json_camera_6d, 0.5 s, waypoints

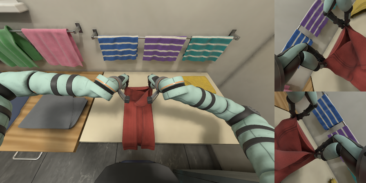R 74 -29 496, 0 35 94, -33 -88 33, 0, tips 13 31 105, 18 43 106, 2 37 105. L -63 -30 497, 0 35 93, -35 88 -33, 1, tips 13 -29 104, 18 -42 105, 6 -41 105. Base. Head 0 38. Camera 1265, 0 -62 -79
{"right": {"position": [0.074, -0.029, 0.496], "rotation": [-0.943, 0.313, -0.116, -0.333, -0.884, 0.329], "gripper": 0.000, "thumb": [0.013, 0.031, 0.105], "index": [0.018, 0.043, 0.106], "middle": [0.002, 0.037, 0.105]}, "left": {"position": [-0.063, -0.030, 0.497], "rotation": [0.938, 0.322, -0.126, -0.346, 0.878, -0.332], "gripper": 0.001, "thumb": [0.013, -0.029, 0.104], "index": [0.018, -0.042, 0.105], "middle": [0.006, -0.041, 0.105]}, "base": [0.000, 0.000, 0.000], "head": [0.001, 0.661]}

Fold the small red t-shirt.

{"right": {"position": [0.076, -0.038, 0.502], "rotation": [-0.935, 0.329, -0.128, -0.353, -0.879, 0.320], "gripper": 0.000, "thumb": [0.015, 0.054, 0.095], "index": [0.016, 0.027, 0.098], "middle": [0.004, 0.031, 0.101]}, "left": {"position": [-0.061, -0.038, 0.502], "rotation": [0.942, 0.316, -0.110, -0.335, 0.881, -0.333], "gripper": 0.000, "thumb": [0.014, -0.049, 0.096], "index": [0.016, -0.027, 0.098], "middle": [0.004, -0.034, 0.101]}, "base": [-0.009, 0.010, -0.015], "head": [0.000, 0.661]}
